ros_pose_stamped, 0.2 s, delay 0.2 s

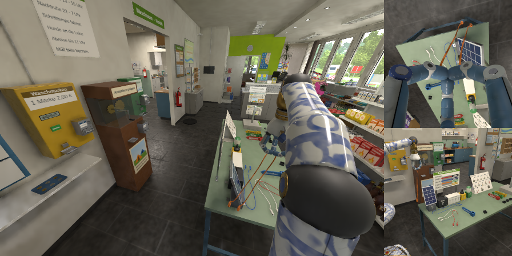R 431 -166 1297, -1 0 -100, 88 48 -1, 0, tips 0 -8 133, 6 4 133, -8 3 133. Base. Camera 33 151 1608, 90 -1 -45, -1 -100 0
pose: {position: {x: 0.4309, y: -0.1663, z: 1.2968}, orientation: {x: -0.508, y: -0.861, z: 0.002, w: 0.003}}
gripper: {position: 0.0002}
thumb: {thumb_x: 0.0000, thumb_y: -0.0079, thumb_z: 0.1334}
index: {index_x: 0.0065, index_y: 0.0043, index_z: 0.1334}
middle: {middle_x: -0.0078, middle_y: 0.0034, middle_z: 0.1333}
base: {forward: 0.0000, left: 0.0000, turn_left: 0.000}

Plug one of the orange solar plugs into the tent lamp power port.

pose: {position: {x: 0.4300, y: -0.1667, z: 1.2971}, orientation: {x: -0.508, y: -0.861, z: 0.002, w: 0.003}}
gripper: {position: 0.0000}
thumb: {thumb_x: 0.0000, thumb_y: -0.0002, thumb_z: 0.1278}
index: {index_x: -0.0035, index_y: -0.0021, index_z: 0.1252}
middle: {middle_x: 0.0033, middle_y: -0.0025, middle_z: 0.1250}
base: {forward: -0.0230, left: -0.0782, turn_left: 0.029}
